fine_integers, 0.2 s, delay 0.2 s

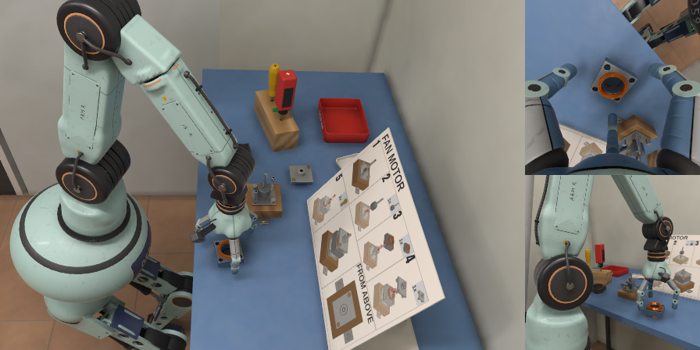R 266 -53 49, -1 0 -100, -35 94 0, 112, tips 0 -64 146, 56 32 147, -55 32 147. Base. Camera 356 -683 998, -3 67 -74, 99 12 7
26646,-5305,4916,5595,-30850,-50,11175,0,-6360,14617,5563,3204,14689,-5521,3201,14654,0,0,0

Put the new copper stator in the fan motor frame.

26697,-5192,2027,5701,-30855,-47,11221,0,-6374,14614,5550,3167,14674,-5522,3154,14636,6,0,-1
